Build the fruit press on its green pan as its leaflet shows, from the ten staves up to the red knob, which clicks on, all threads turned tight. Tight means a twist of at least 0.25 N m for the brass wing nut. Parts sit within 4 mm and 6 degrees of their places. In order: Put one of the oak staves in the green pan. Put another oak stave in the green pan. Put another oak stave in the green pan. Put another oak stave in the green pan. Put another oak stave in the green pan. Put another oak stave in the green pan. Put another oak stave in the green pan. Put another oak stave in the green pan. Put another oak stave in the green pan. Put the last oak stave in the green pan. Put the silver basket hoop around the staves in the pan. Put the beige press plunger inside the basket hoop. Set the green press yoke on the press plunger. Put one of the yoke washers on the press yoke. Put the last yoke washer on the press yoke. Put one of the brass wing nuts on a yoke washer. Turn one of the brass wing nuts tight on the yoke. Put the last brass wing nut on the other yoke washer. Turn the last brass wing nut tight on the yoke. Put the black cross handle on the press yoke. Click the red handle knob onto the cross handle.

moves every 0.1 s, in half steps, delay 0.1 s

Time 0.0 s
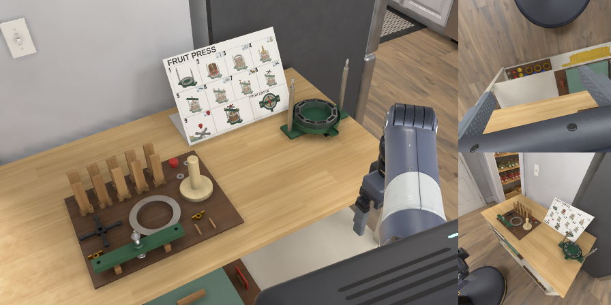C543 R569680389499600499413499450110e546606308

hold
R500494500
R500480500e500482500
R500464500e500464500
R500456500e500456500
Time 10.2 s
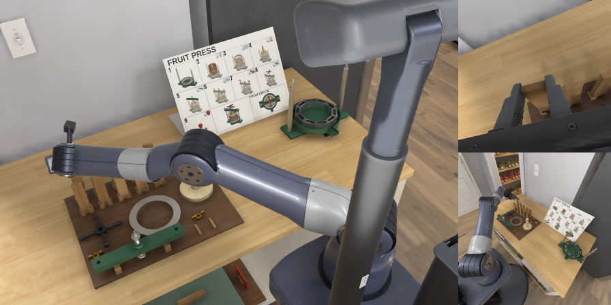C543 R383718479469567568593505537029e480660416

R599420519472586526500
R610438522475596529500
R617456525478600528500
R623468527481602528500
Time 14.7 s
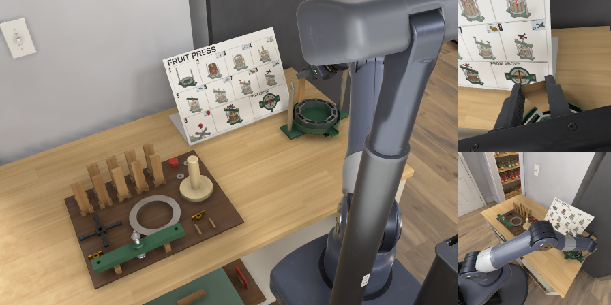C543 R555719574443563553568500573029e576639470

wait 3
R500498497
hold
hold
R502506497
R506516495502500501500
R505518496
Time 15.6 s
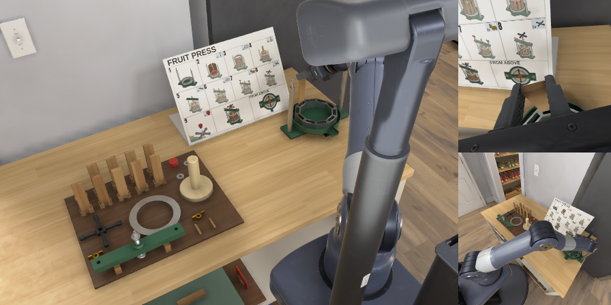C543 R555720574443563553568500573029e576639470

R502514497
R500506497
hold
hold
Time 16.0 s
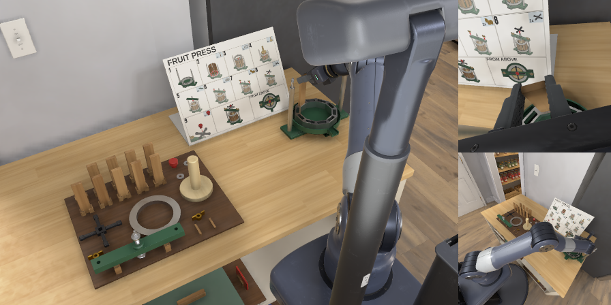C543 R555723574443563553568500573029e577641470

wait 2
R500508497
R500518497
R498524499
R498522499
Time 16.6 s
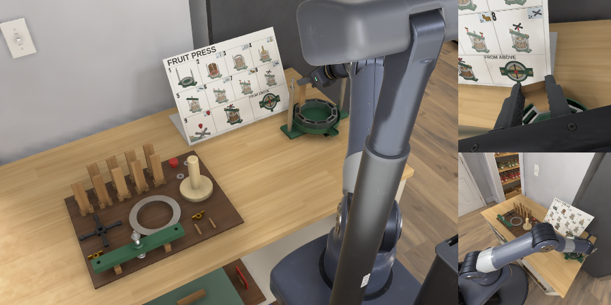C543 R555726574443563553568500573029e577642471

hold
R500502497
R500500497
hold
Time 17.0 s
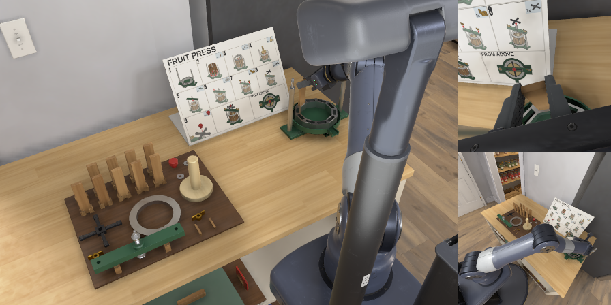C543 R555728574443563553568500573029e577644472

R498500499500500500514
hold
hold
hold
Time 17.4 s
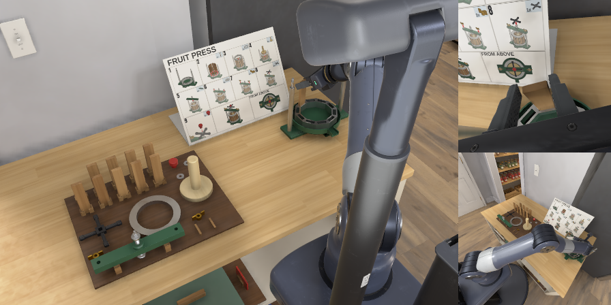C543 R555729574443563553568500573042e577644472

R501492498
R502472497
R498448496501498498500
R485438493510488487500
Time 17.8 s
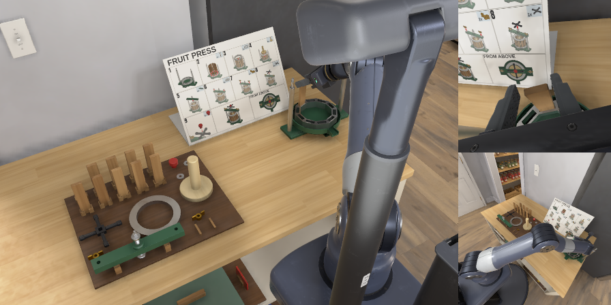C543 R555725574443563553568500573043e577643471

R466444489520474475500
R442450480534454460500
R426456475545438446500
R417466470550432443500
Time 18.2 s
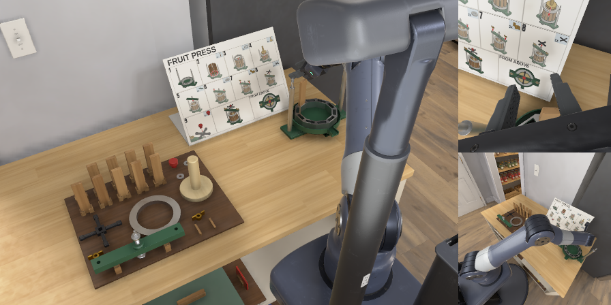C543 R546713571445566551544471585043e572634467

R413474468551428441500
R413482465550428443500
R411484461550426443500
R406490455551426441500
